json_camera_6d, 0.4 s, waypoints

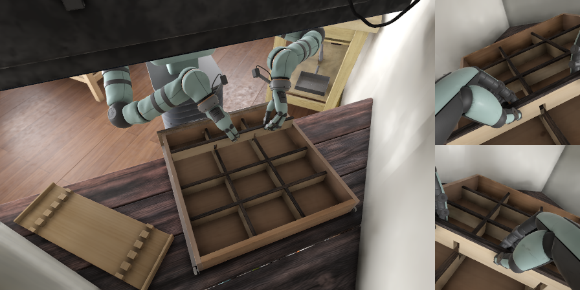R 57 -33 728, 49 49 72, 30 68 -67, 4, tips 12 30 104, 16 46 105, 4 47 105. L 161 -62 750, -37 73 57, -39 -68 62, 3, tips 12 -29 105, 20 -45 106, 4 -46 105. Base. Camera 1452, -3 -65 -76
{"right": {"position": [0.057, -0.033, 0.728], "rotation": [0.822, -0.537, -0.188, 0.295, 0.684, -0.667], "gripper": 0.004, "thumb": [0.012, 0.030, 0.104], "index": [0.016, 0.046, 0.105], "middle": [0.004, 0.047, 0.105]}, "left": {"position": [0.161, -0.062, 0.750], "rotation": [-0.846, -0.007, -0.534, -0.386, -0.682, 0.621], "gripper": 0.003, "thumb": [0.012, -0.029, 0.105], "index": [0.020, -0.045, 0.106], "middle": [0.004, -0.046, 0.105]}, "base": [0.000, 0.000, 0.000]}

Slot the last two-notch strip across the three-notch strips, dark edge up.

{"right": {"position": [0.057, -0.022, 0.741], "rotation": [0.822, -0.537, -0.188, 0.295, 0.684, -0.667], "gripper": 0.000, "thumb": [0.016, 0.052, 0.095], "index": [0.017, 0.034, 0.100], "middle": [0.004, 0.040, 0.102]}, "left": {"position": [0.161, -0.051, 0.763], "rotation": [-0.846, -0.008, -0.534, -0.386, -0.682, 0.621], "gripper": 0.000, "thumb": [0.017, -0.052, 0.095], "index": [0.016, -0.030, 0.099], "middle": [0.004, -0.039, 0.102]}, "base": [0.000, 0.000, 0.000]}
